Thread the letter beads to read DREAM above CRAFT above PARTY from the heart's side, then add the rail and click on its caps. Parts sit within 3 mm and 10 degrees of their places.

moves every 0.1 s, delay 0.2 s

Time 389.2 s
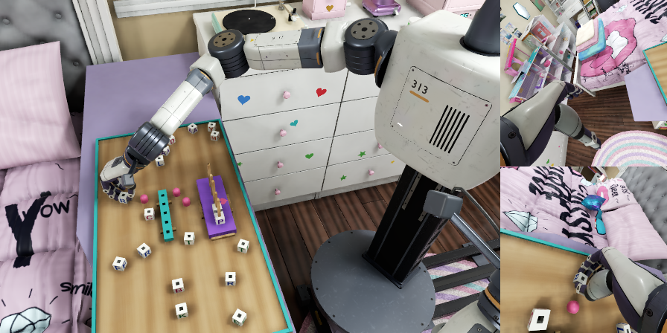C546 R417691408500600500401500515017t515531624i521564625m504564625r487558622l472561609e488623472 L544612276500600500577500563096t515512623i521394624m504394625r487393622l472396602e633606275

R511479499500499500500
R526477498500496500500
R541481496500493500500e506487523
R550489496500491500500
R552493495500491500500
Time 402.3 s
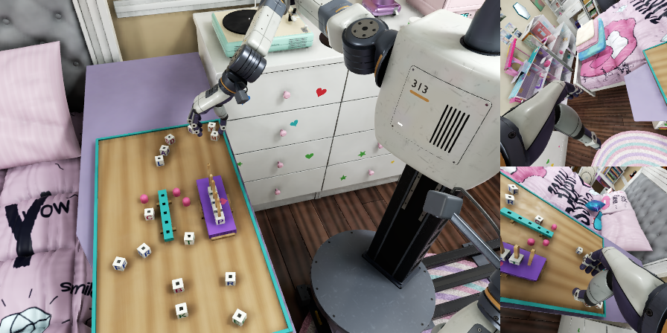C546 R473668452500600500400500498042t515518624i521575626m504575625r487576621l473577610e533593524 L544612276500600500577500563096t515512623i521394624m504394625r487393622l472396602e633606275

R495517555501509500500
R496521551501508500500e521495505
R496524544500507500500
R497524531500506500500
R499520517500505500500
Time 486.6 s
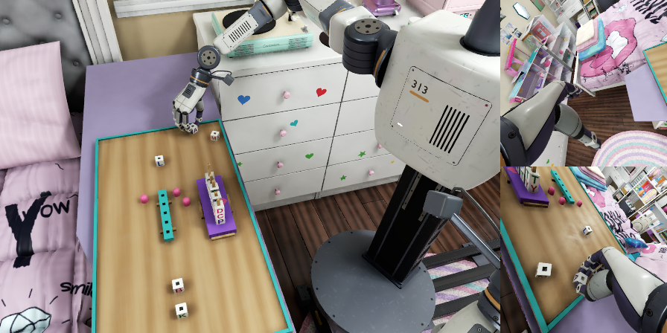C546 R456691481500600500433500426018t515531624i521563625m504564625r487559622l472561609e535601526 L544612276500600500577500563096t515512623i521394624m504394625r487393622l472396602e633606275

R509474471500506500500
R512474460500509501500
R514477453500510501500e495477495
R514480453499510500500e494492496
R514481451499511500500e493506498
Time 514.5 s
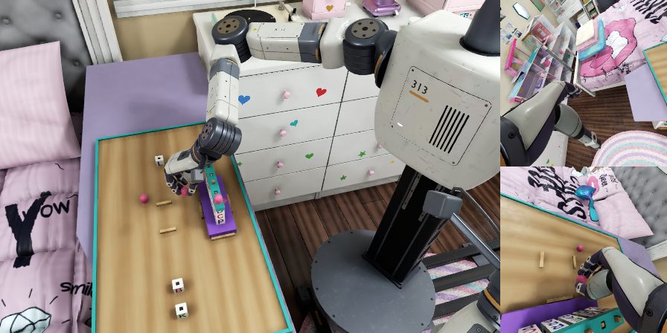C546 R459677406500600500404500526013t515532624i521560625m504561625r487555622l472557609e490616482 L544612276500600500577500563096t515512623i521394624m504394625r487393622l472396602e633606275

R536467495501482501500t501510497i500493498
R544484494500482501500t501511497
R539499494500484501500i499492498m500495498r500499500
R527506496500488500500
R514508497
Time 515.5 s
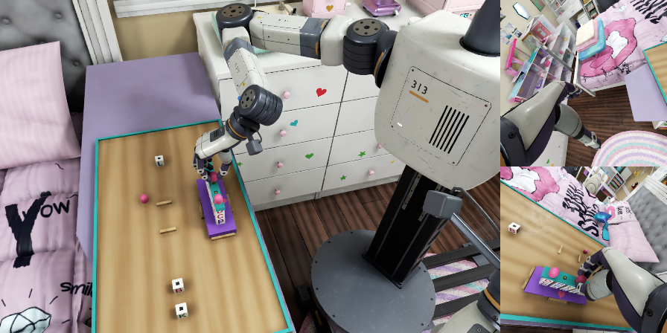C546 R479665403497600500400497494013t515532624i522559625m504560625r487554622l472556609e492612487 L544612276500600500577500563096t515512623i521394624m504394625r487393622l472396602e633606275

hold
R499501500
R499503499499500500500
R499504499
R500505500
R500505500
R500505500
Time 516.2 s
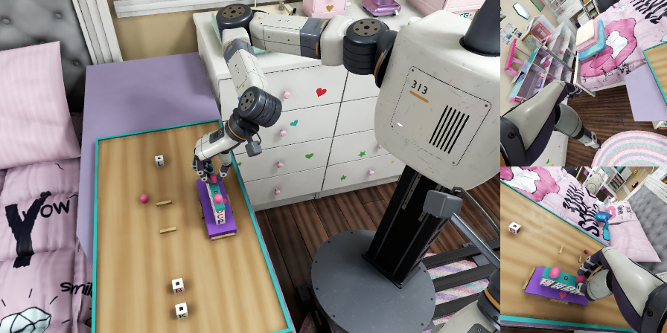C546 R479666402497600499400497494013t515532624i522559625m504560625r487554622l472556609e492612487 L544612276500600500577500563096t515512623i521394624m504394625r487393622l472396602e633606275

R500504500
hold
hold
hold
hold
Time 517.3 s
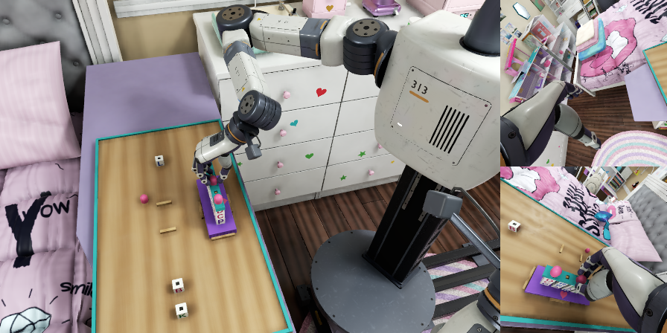C546 R479668403497600499400497494017t515530624i521561625m504562626r487555622l472558609e492613487 L544612276500600500577500563096t515512623i521394624m504394625r487393622l472396602e633606275

R505482502500500499500t500497500i500505500r500512500l500508500
R509489505501500497500l501506500
R512497507
R512502507
R508505504
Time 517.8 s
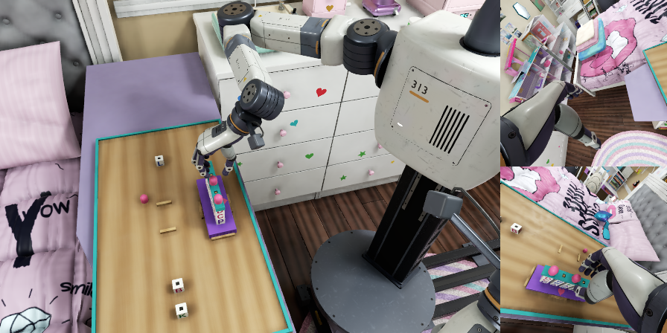C546 R482662404499600500400499494029t515524624i521569625m504569626r487569621l473571610e493611488 L544612276500600500577500563096t515512623i521394624m504394625r487393622l472396602e633606275

R503507501
R500507500
R500506500
R500507500
R500508500
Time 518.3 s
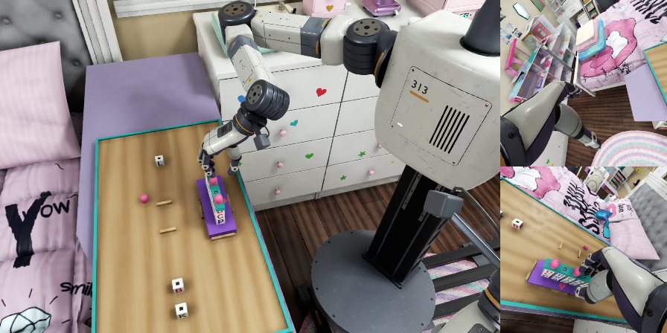C546 R484664405499600499400499494029t515524624i521568625m504569626r487570621l473571609e493612489 L544612276500600500577500563096t515512623i521394624m504394625r487393622l472396602e633606275

hold
R501506500i500502501
R501500500
R501495500
R500495500
R500496500
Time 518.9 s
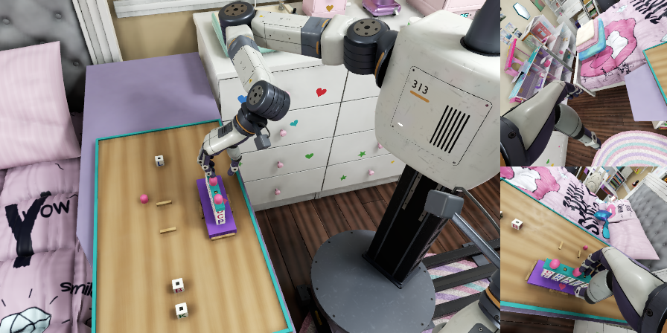C546 R484664405499600500400499494030t515524624i521569626m504569626r487570621l473571609e493612489 L544612276500600500577500563096t515512623i521394624m504394625r487393622l472396602e633606275

Ri500499500
hold
hold
R490491500t500494501i500506500m500506500r500506500l500507500
R479483501500499500500t500494501
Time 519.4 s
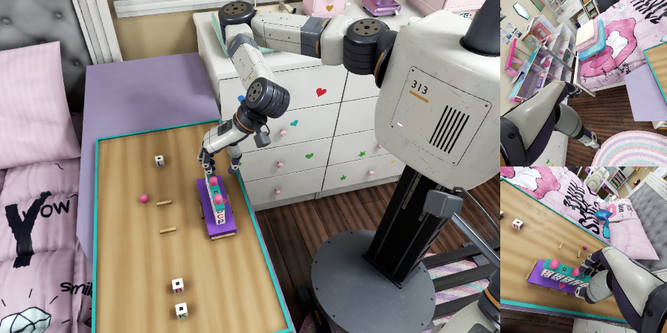C546 R484662405500600500400500494030t515524624i521569626m504569626r487570621l473571609e493611489 L544612276500600500577500563096t515512623i521394624m504394625r487393622l472396602e633606275

R462486502500497500500t500495500
R450496503500496499500
R441504504500495500500e504494506
R438508504500495500500
R439509503500495501500
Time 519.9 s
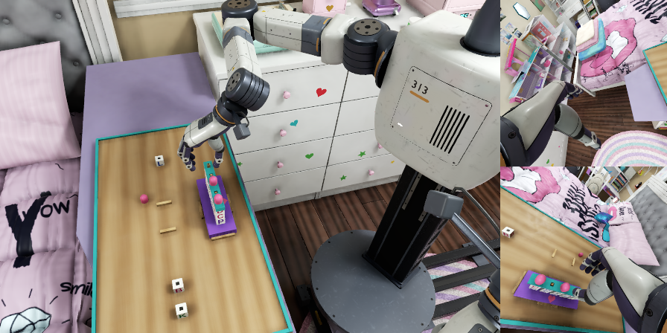C546 R468658406501600500400501490041t515519624i521575626m504575626r487576621l473578610e495609492 L544612276500600500577500563096t515512623i521394624m504394625r487393622l472396602e633606275

R441511503500495501500
R444519503499495501500
R449529503499495501500
R463540502500495501500
R478547502500495501500
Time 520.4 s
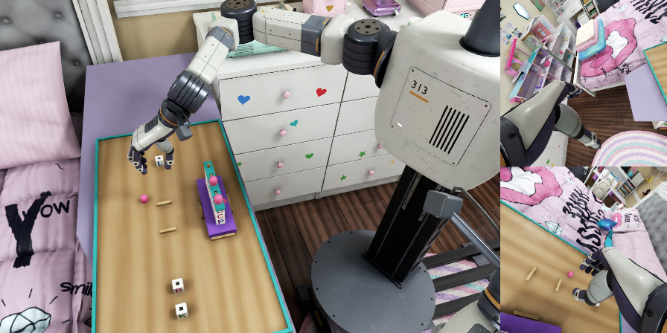C546 R438665407501600500402501482041t515518624i521575626m504575626r487576621l473578610e493610489 L544612276500600500577500564096t515512623i521394624m504394625r487393622l472396602e633606275

R491543500500496501500
R498533500
R501520500500499500500
R500510500
hold
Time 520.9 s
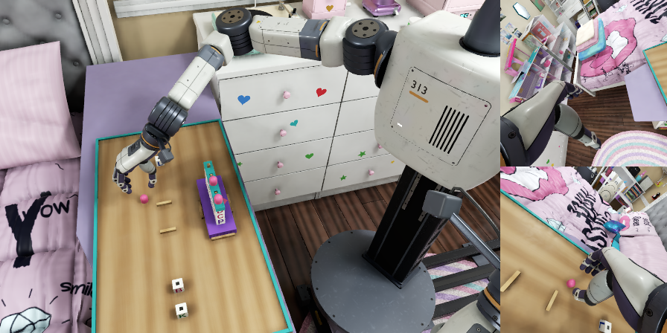C546 R430683408500600500403500475041t515518624i521575626m504575626r487576621l473578610e492616486 L544612276500600500577500563096t515512623i521394624m504394625r487393622l472396602e633606275

hold
hold
R501511500t500506500i500493500m500493500r500494500l500496500
R501521500t500513500i500487500m500487500r500488500l500489500
R500523500i500486500m500487500r500488500
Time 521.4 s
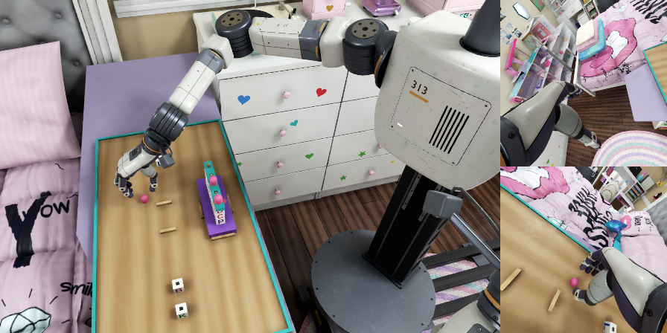C546 R430685408500600500403500475041t515519624i521575626m504575626r487576621l473578610e492616486 L544612276500600500577500563096t515512623i521394624m504394625r487393622l472396602e633606275

R500516500t500510500i500493499m500494499r500490500l500489500e499502497
R500507500t500504500i500496499m500495499r500495500l500494500
R500502500t500499500m500499500r500496500l500494500
Rt501503498i500495499m500498499r500494500l500493500
Rt501509497i500494499m500497499
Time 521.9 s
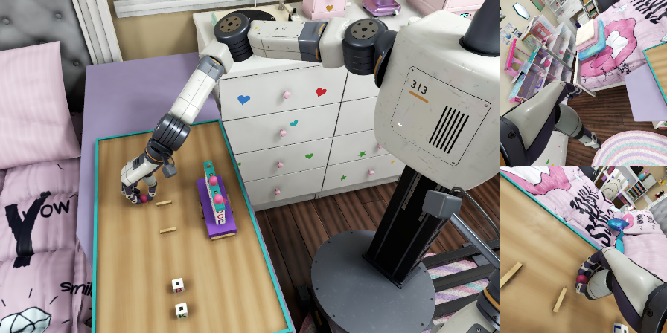C546 R430693408500600500403500475015t515531625i521561625m504562625r487561621l472563610e492618484 L544612276500600500577500563096t515512623i521394624m504394625r487393622l472396602e633606275

Rt501513496i500493498
R501498500m500497499
R508489502i499494498m500496499r500499500l500499500
R517480504m500495498
R533479507500500501500
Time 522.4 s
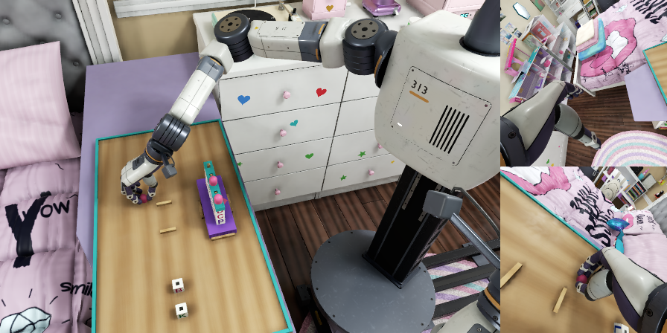C546 R431692408500600500403500475012t515533624i522558625m504561625r487555621l472557610e492617485 L544612276500600500577500563096t515512623i521394624m504394625r487393622l472396602e633606275

R547482510
R553479511
R550471510499499500500
R546464509499500501500
R544460509
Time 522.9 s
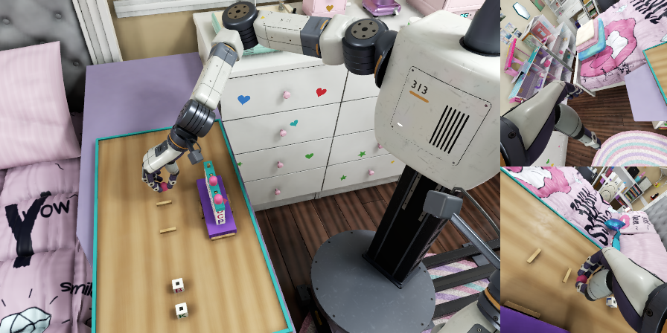C546 R450682412499600500403499475012t515533624i521559625m503561625r487554621l472556610e499612497 L544612276500600500577500563096t515512623i521394624m504394625r487393622l472396602e633606275

R543461509
R541466509
R532481507
R522496505
R510504502500499500500
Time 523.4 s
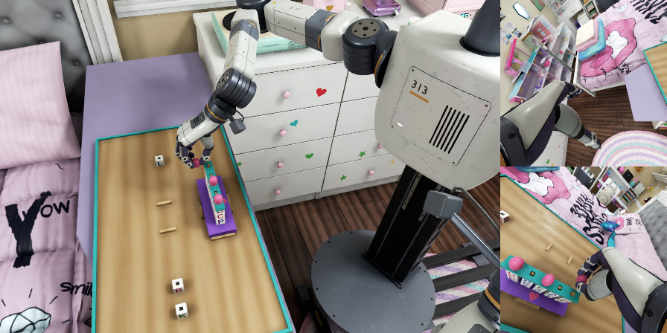C546 R471664417497600499403497476012t515533624i521559625m503561625r487554621l472556610e506606507 L544612276500600500577500563096t515512623i521394624m504394625r487393622l472396602e633606275

R503506500
hold
hold
R500500500
hold
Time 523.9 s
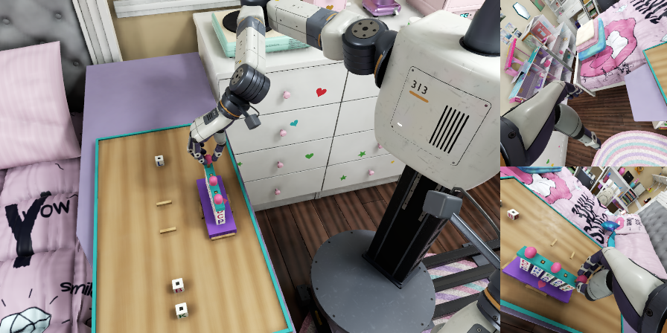C546 R475665417497600499403497475012t515533624i521559625m503561625r487554621l472556610e507606507 L544612276500600500577500564096t515512623i521394624m504394625r487393622l472396602e633606275

hold
R500501500
R500503499499500500500
R500505498
R500505498
R500505499
R500505500
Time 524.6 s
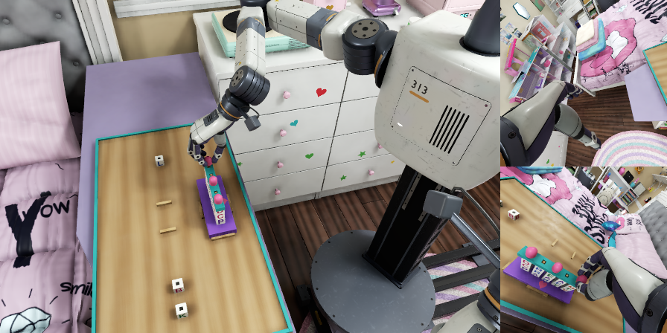C546 R475666417497600498403497475012t515533624i521559625m503561625r487554621l472556610e507606507 L544612276500600500577500563096t515512623i521394624m504394625r487393622l472396602e633606275

R500504501
Rt500510497m501495498
R500501500
hold
hold
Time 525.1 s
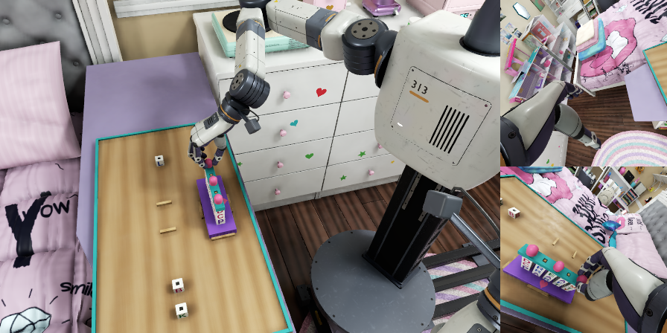C546 R475668417497600498403497475012t515533624i521558625m504561625r487554621l472556610e507607507 L544612276500600500577500563096t515512623i521394624m504394625r487393622l472396602e633606275

R500501500t500507498i500495499m500496499
Rt500502500i500498500m500499500
Rt500499500i500501500m500501500r500501500l500501500
R500498500t500497500i500503500m500503500r500504500l500504500
R500490500t500495500i500506500m500505500r500506500l500506500
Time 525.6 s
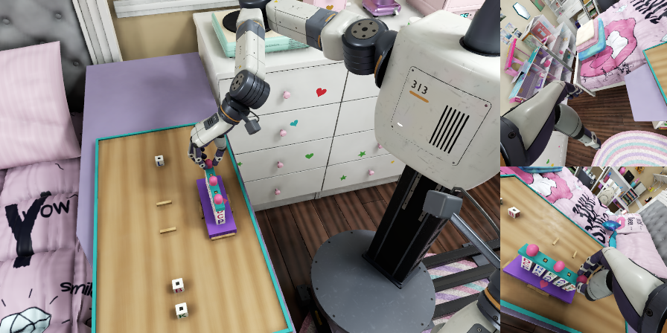C546 R475668417497600498403497475014t514532624i521559626m504562626r487555621l472556610e507607507 L544612276500600500577500563096t515512623i521394624m504394625r487393622l472396602e633606275

R501482501t501493500i500510500m500507500r500510500l500513500
R504483504501500499500t501495501i500507500m500505500r500509500
R508489507502500497500r500509500
R510496509l500503499
R510502509
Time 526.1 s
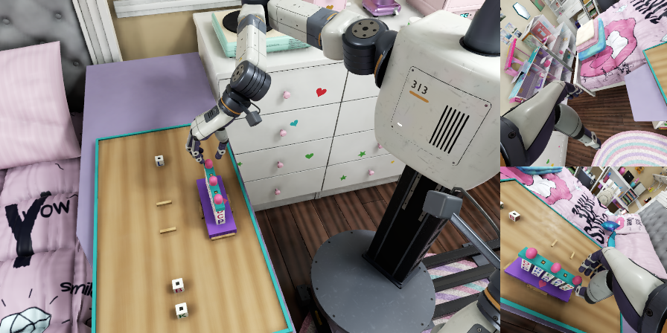C546 R477662418499600499403499475029t515525625i521568626m504569626r487567621l472570610e508605508 L544612276500600500577500563096t515512623i521394624m504394625r487393622l472396602e633606275

R507505506
R502507502
R500507500
R500507500
R500507501
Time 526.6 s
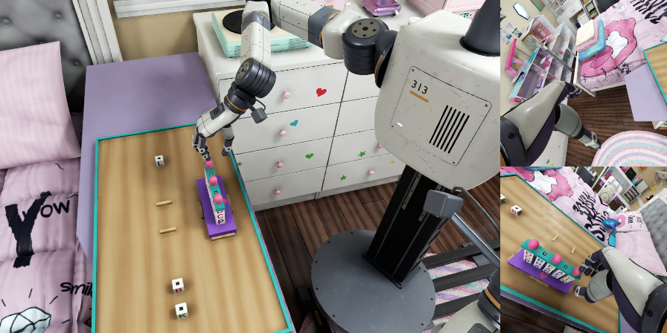C546 R479664420499600500403499475029t515524625i521568625m504569626r487570621l472571609e510604510 L544612276500600500577500563096t515512623i521394624m504394625r487393622l472396602e633606275

R500507501
Ri500502501
hold
R501501500i500503501
R501495501
R500495500
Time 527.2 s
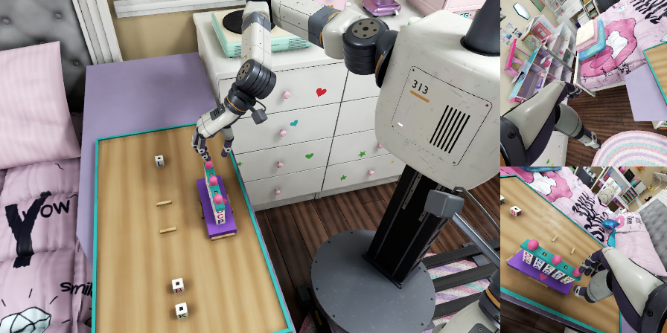C546 R479664420498600499403498475029t515524625i521567625m504569626r487570621l472571609e510604510 L544612276500600500577500563096t515512623i521394624m504394625r487393622l472396602e633606275

hold
R500499500i500499500
hold
hold
hold
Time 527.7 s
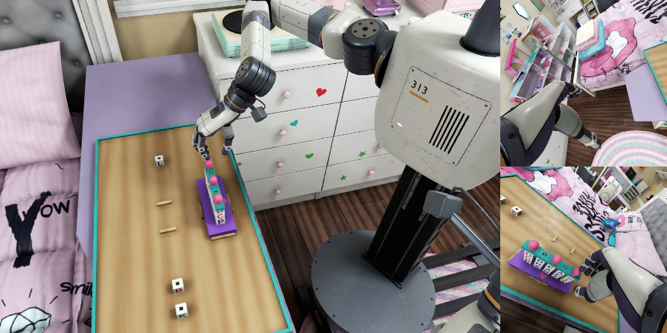C546 R480663421500600500403500475030t515524625i521569626m504569626r487570621l472571609e510604510 L544612276500600500577500564096t515512623i521394624m504394625r487393622l472396602e633606275

R500489500t500496500i500505500m500504500r500504500l500505500
R501476501t500484500i500516500m500515500r501513501l500517500
R502463503t500472500i500527500m500526500r501523501l500522498
R504458506t500470498i500531498m500526501r500531500l499523495
R506457510t500478498m500523499l501515495
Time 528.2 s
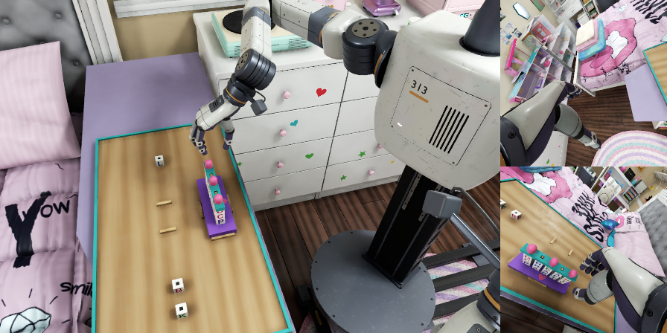C546 R480654421500600500403500475059t515510625i521585626m504584626r488583623l472587609e512603511 L544612276500600500577500563096t515512623i521394624m504394625r487393622l472396602e633606275

R507460512r500514499
R507470511l501505497
R505480509
R503490505
Rl499502499
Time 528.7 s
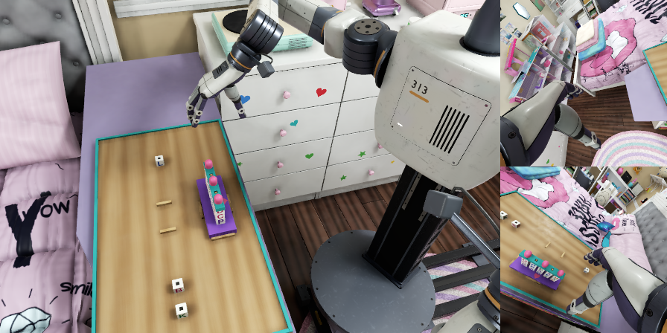C546 R483637426500600500403500475096t515488623i521606624m504606625r488607622l473602603e516601515 L544612276500600500577500563096t515512623i521394624m504394625r487393622l472396602e633606275

hold
hold
hold
hold
hold
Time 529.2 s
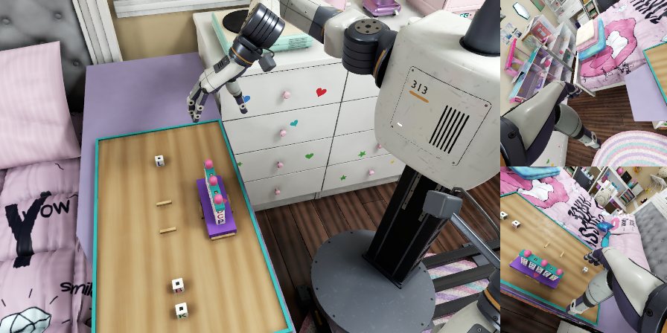C546 R483636427500600500403500475096t515488623i521606624m504607625r488607622l472604602e517601515 L544612276500600500577500563096t515512623i521394624m504394625r487393622l472396602e633606275

hold
hold
hold
hold
hold
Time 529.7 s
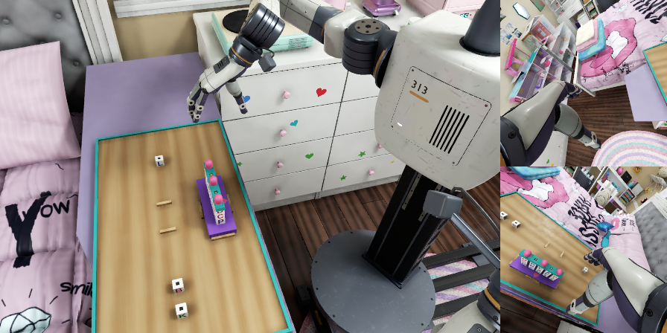C546 R483636427500600500403500475096t515488623i521606624m504607625r488607622l472604602e517601515 L544612276500600500577500563096t515512623i521394624m504394625r487393622l472396602e633606275

done
